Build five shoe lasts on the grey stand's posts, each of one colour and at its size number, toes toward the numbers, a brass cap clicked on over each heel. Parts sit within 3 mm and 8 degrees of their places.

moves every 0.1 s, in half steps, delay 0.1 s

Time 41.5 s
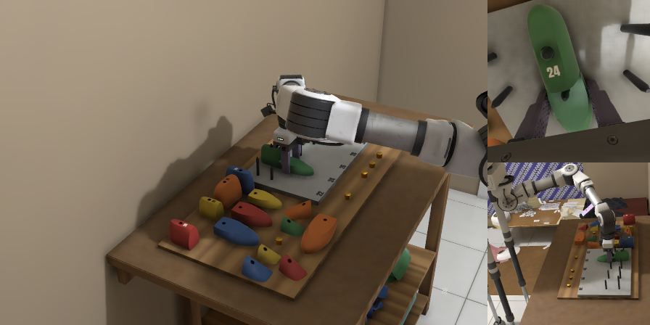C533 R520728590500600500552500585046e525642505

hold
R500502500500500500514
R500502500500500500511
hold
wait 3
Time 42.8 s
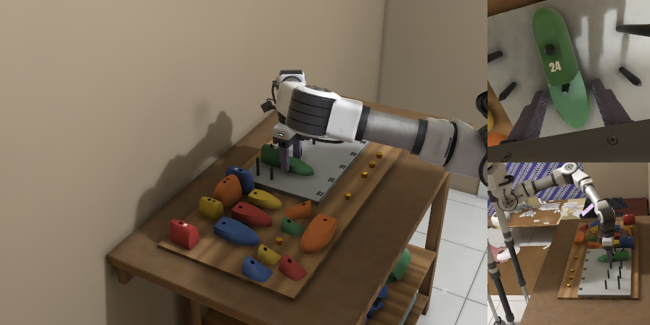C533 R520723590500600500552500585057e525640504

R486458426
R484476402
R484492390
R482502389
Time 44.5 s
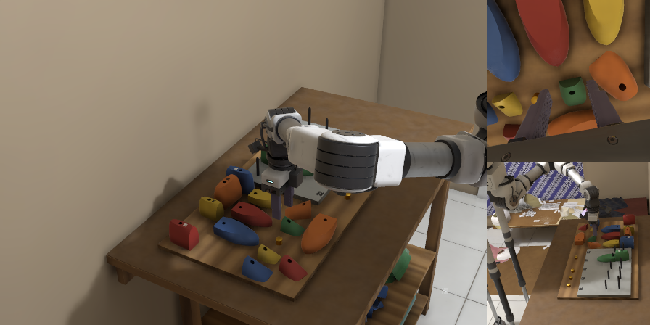C533 R512721532500600500552500585045e533634450

R500538500
R500546500
R499538502
R500526500
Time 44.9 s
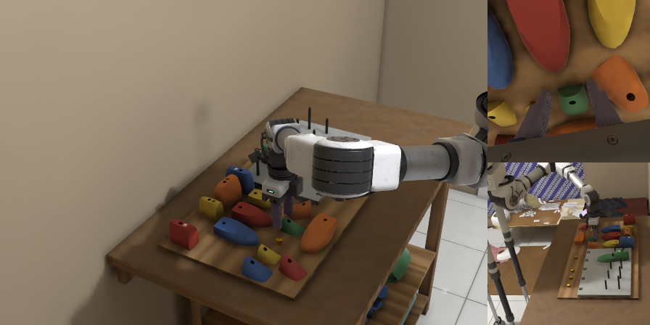C533 R512728532500600500552500586045e531638451

R500512500
hold
hold
R500500500500498500480
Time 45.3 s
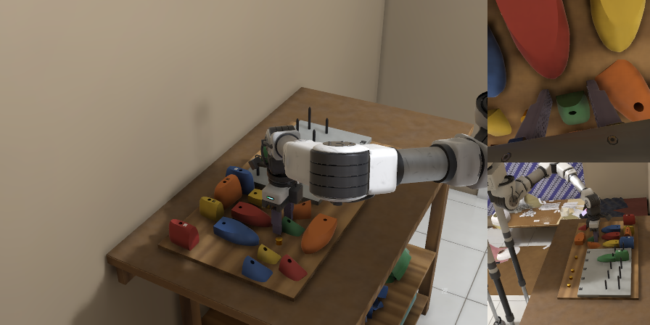C533 R512732533500600500552500586045e530640451

hold
hold
hold
hold
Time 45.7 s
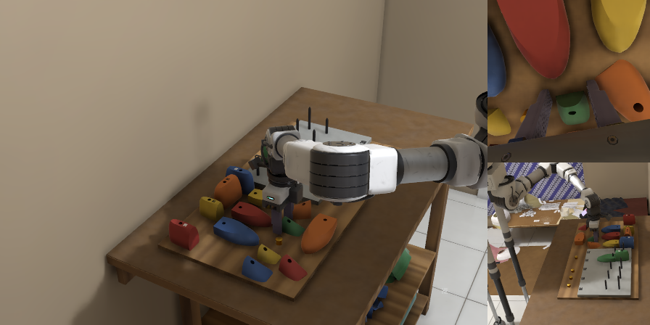C533 R512732533500600500551500586045e530640451

hold
hold
hold
R500480500500500500490
R500458500
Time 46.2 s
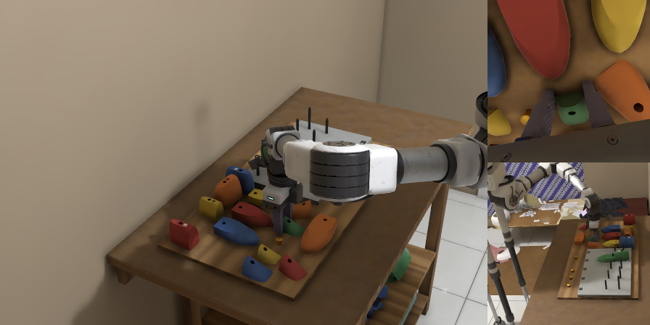C533 R512732533500600500551500586036e530640451

R500444504
R502444517
R501454547
R503468577
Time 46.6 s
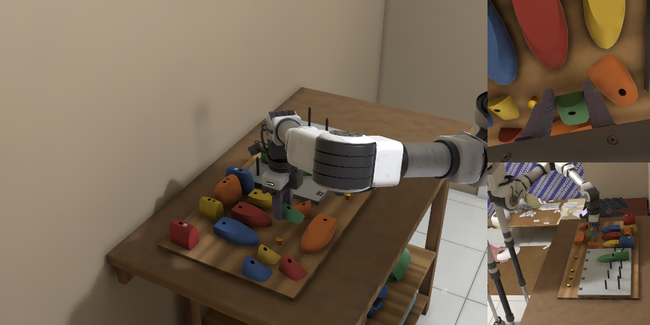C533 R512721534500600500551500586036e532634451

R504476596
R504480603
R506484604
R506488604
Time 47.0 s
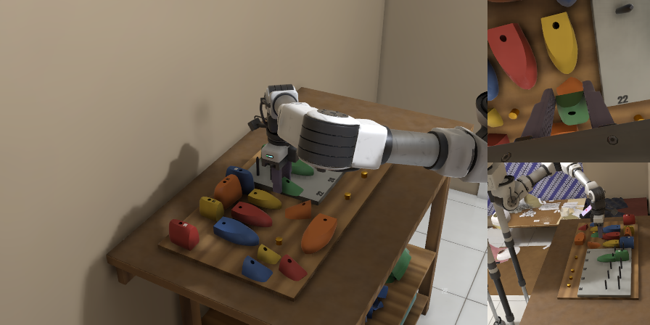C533 R512715553500600500551500586036e527633468

R505490606
R505492606
R504494603
R504498596
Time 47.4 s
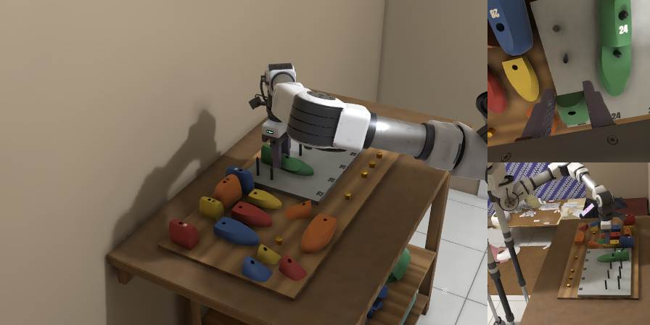C533 R513713576501600500551500586036e525636489

R504504575
R503508552
R500506525
hold
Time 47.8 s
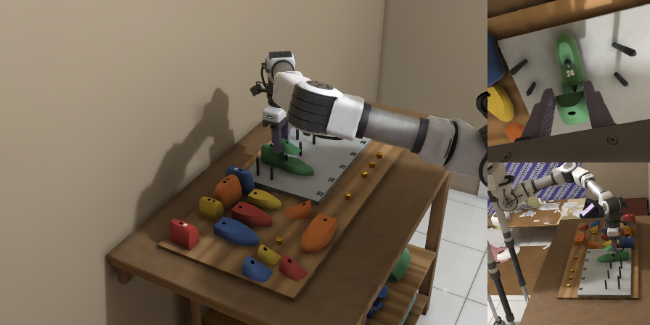C533 R514713593500600500551500586036e526639506

hold
hold
R501508498
R501516498
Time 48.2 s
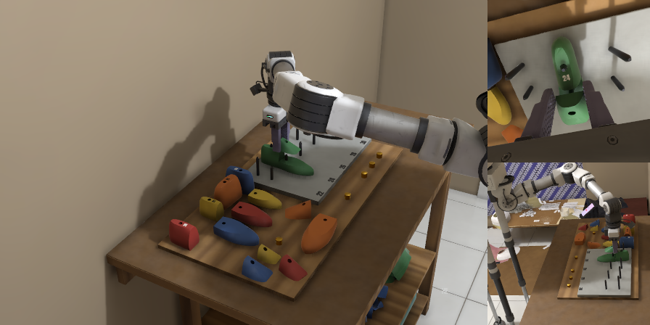C533 R514714594500600500551500586036e526639506

R500520500
R499520502
R498518499
R498518499
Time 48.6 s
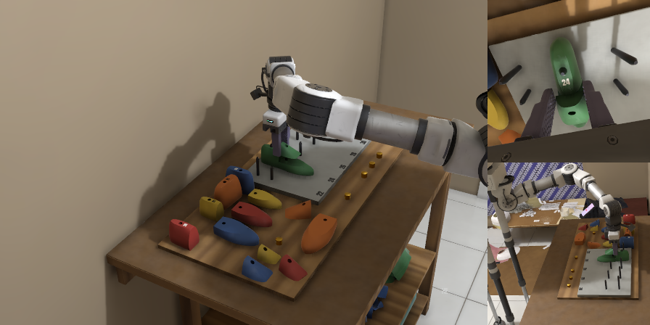C533 R514718594500600500551500586036e526641507

R500518500
R500520500
R500516500
R500508500
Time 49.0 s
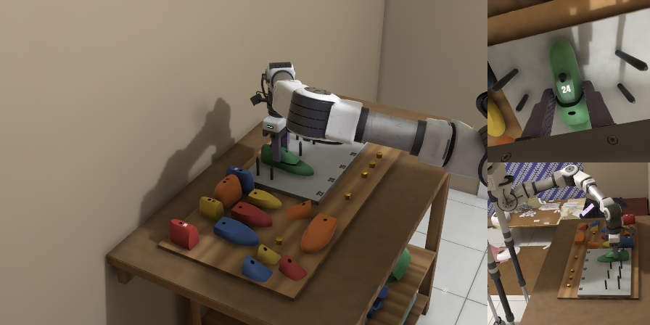C533 R514722594500600500551500586036e526643507

R500502500
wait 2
R500500500500500500515
R500500500500500500510
hold
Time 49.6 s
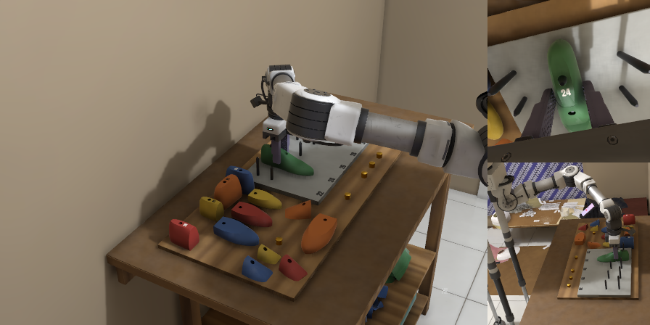C533 R514723594500600500551500586036e525644507

hold
hold
hold
hold
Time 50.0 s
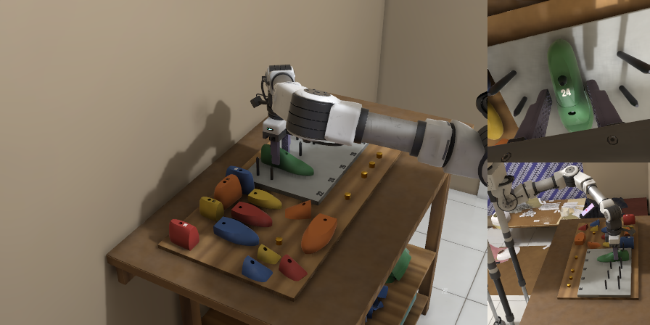C533 R514723594500600500551500586046e525644507

hold
R500478500
R501456498500500500480
R509448491
R522456480501500503500
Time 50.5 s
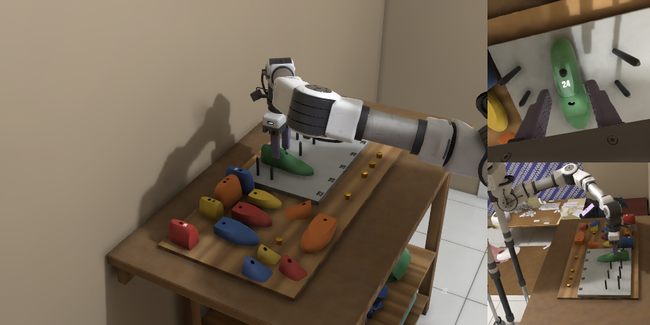C533 R514717594500600500551500586046e526641506

R545476461503500506500
R567492441505500507500
R577504431505500507500
R578510429505502507500
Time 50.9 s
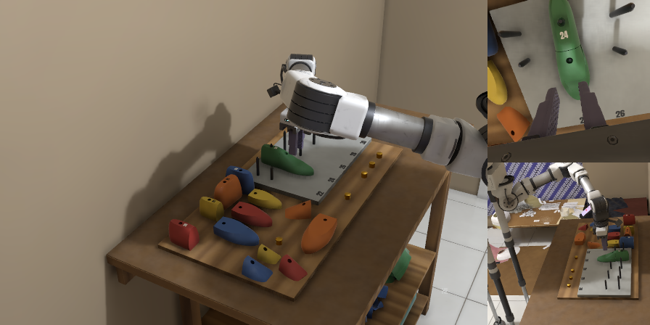C533 R525712584495600503551500586026e526634497

R580516430503502506500e502482444
R580518430503500506500e495512444
R579520432505500507500e496516450
R573522435505500507500e501502462
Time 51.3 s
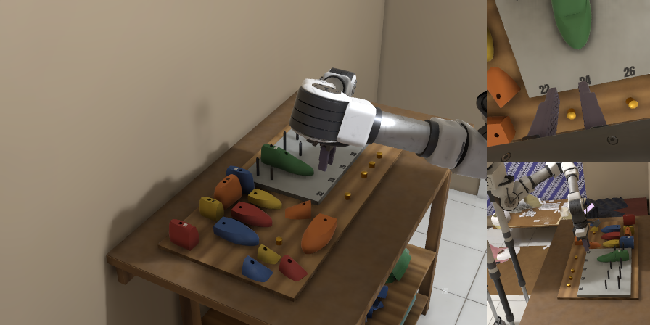C533 R543716569489599507552500586026e526630484

R557522452
R536520468501500503500
R519514483
hold
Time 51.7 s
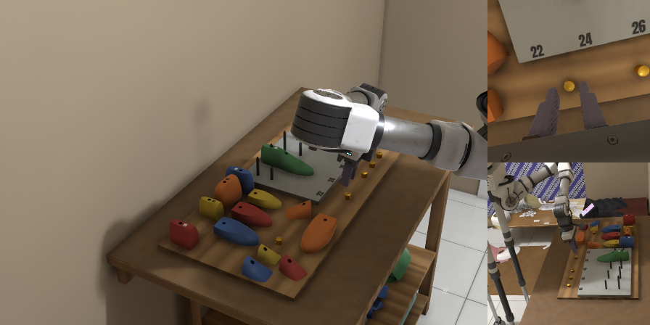C533 R554720559485598509552500586026e526631478

hold
hold
R500512500
R499524497
R499536497
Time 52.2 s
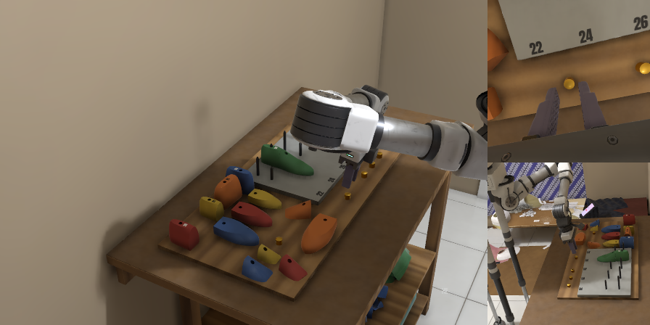C533 R554721559485599509552500586026e526631479

R501542498
R500536500
R500524500
R500512500
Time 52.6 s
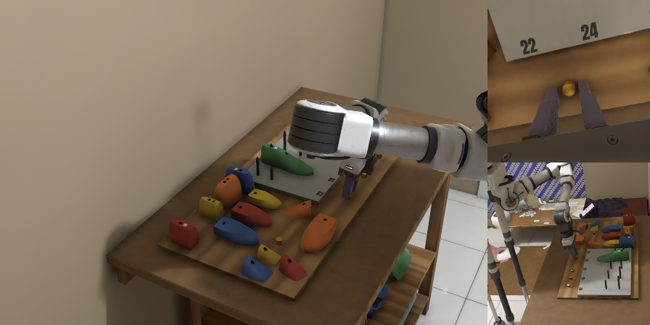C533 R554729559486599509552500586026e524636480

hold
hold
R500500500500500500481
hold
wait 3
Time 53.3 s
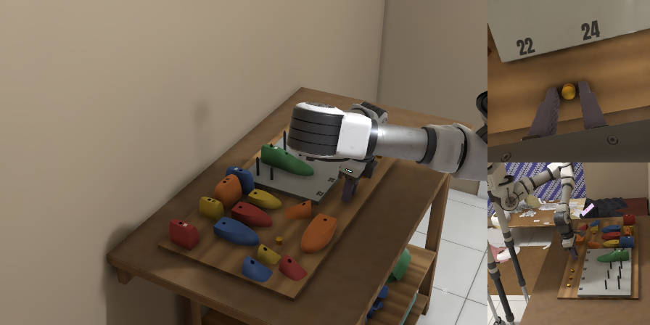C533 R554731559485599509552500586025e524637481

hold
hold
hold
R494482506
R482464515
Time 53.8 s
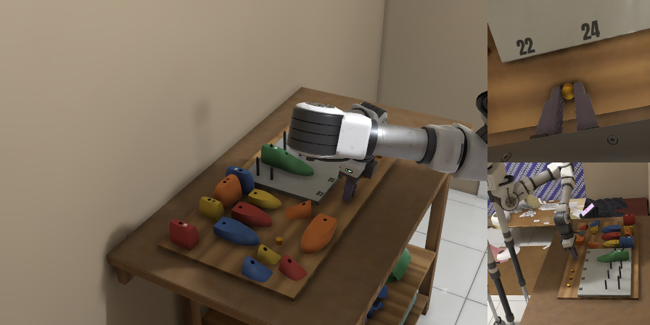C533 R554731559486599509552500586015e524637481

R461452533
R442450550
R431452562
R425454564
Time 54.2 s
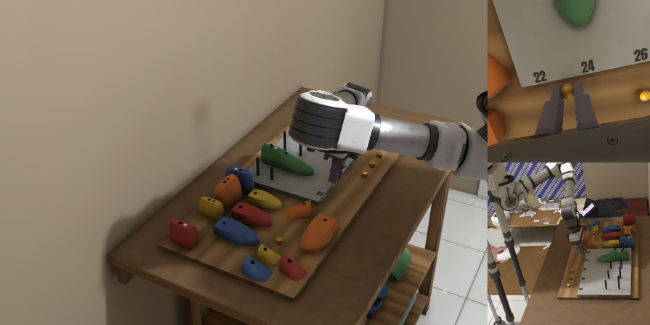C533 R544720567486599508552500586015e525633481

R423456564
R422460566
R421466568
R421472568
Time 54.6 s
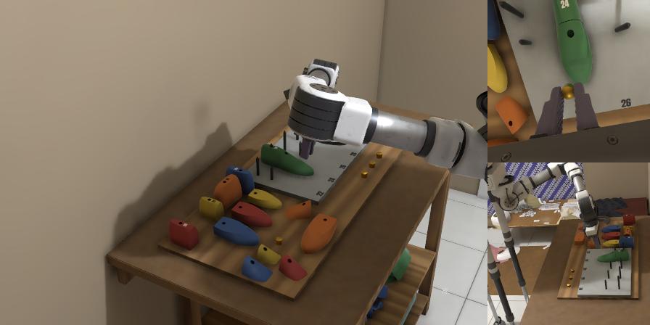C533 R527711581486599508552500586015e525632488

R421480568
R424490565
R444508547
R467520527
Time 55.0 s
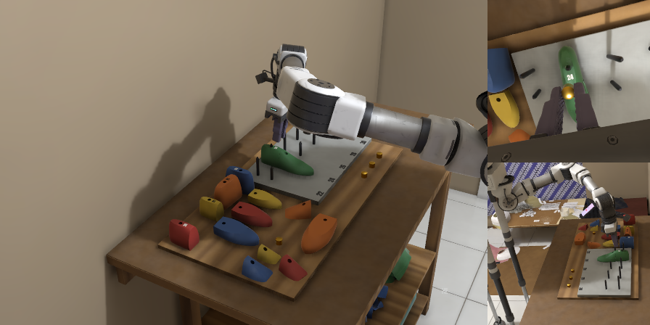C533 R511707595486599508552500586015e526636500

R486516513
hold
hold
hold
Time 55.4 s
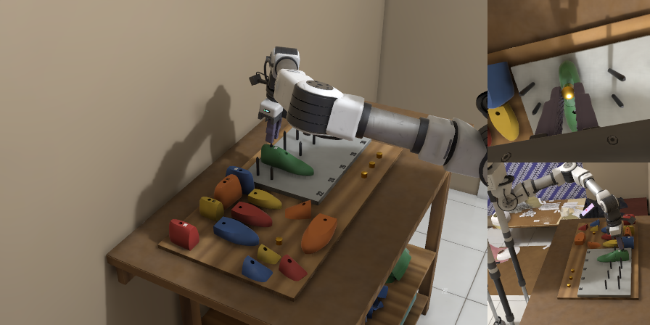C533 R508710598485599509552500586015e526638504

R500506500
R500512500
R500516500
R500518500
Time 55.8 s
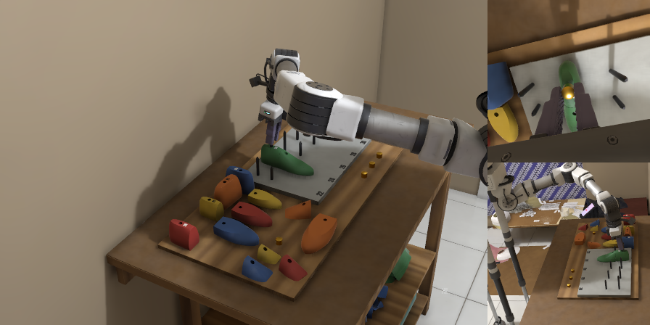C533 R508712598485599509552500586015e526639504

R500516500
R500514500
R500512500
R500516500
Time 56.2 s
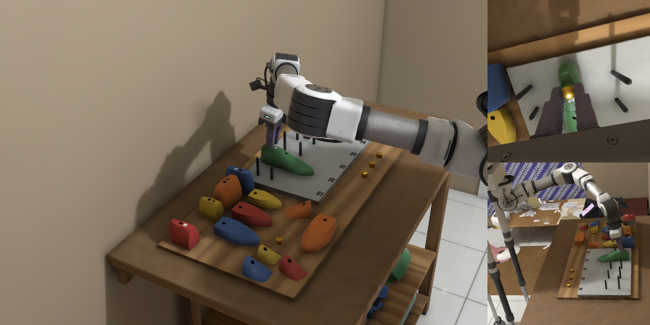C533 R508714598485598509552500586015e525640505

R500518500
hold
hold
R500506500500500500500
R500498500
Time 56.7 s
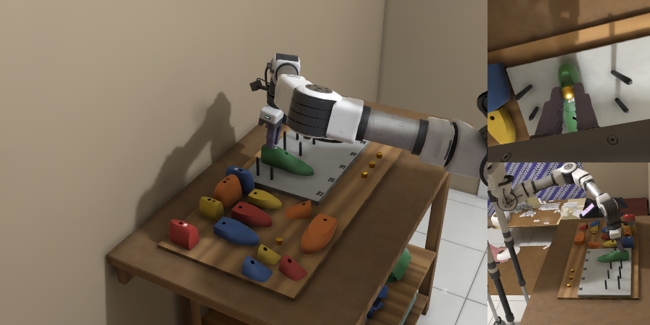C533 R508714598485598509552500586015e525641505

hold
R500496500
hold
hold
R500496500500500500515
R500496500500500500509
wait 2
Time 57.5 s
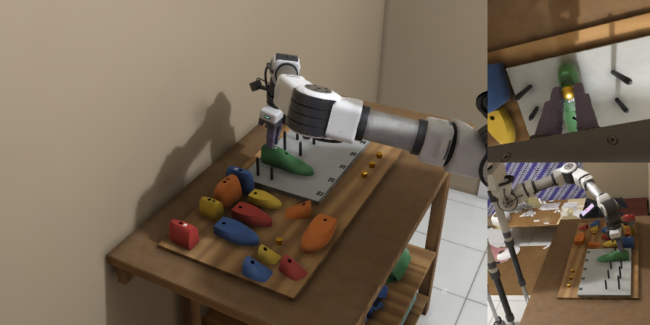C533 R508714598485598509552500586018e525640504

hold
hold
hold
hold
